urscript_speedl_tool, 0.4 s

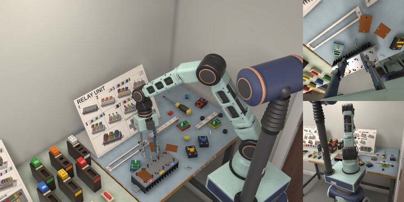R 40 1288 1148, 15 94 -30, 88 2 48, 52. Base. Camera 1382, 2 65 76, 100 -4 0

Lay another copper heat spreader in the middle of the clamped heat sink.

speedl(in_tool([0.181, 0.148, -0.027, 0.20, 0.09, 0.52]), a=5)
rq_move(159)
set_base([0.000, 0.000, 0.000])
